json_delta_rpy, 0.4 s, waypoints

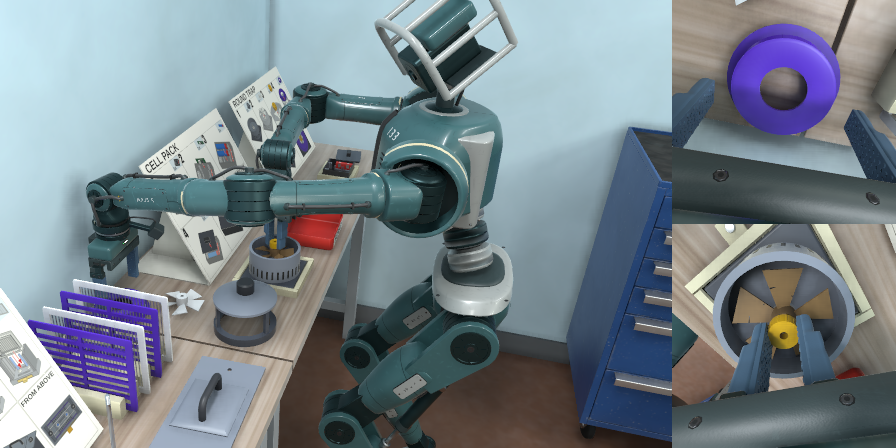R 354 96 91, 0 0 -100, 92 -40 0, 22. L 610 331 65, -1 0 -100, 0 100 0, 110. Base. Camera 13 1313 807, 15 -87 -47, -98 -20 7

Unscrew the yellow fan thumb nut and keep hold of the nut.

{"right": {"position": {"x": -0.5, "y": 0.8, "z": 0.0}, "rotation": {"roll": 0.4, "pitch": 0.2, "yaw": 6.0}, "grip": 0.29}, "left": {"position": {"x": 0.0, "y": 0.0, "z": 0.1}}, "base": {"forward": -0.1, "left": 0.0, "turn_left": 0.0}}
